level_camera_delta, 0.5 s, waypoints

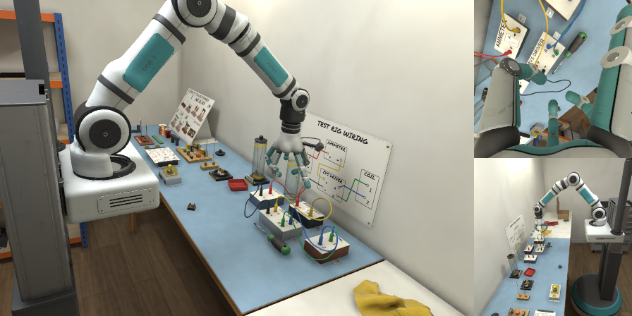R 188 436 1001, 0 100 0, -99 0 -15, 44, tips 0 -30 133, 113 -37 129, 18 25 133, -17 24 132, -113 -36 130. Base. Camera 665, 2 36 93, 100 -7 0

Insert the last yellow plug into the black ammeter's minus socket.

R382496445500500501499t500500500i500500501m500500500r500500500l500500500
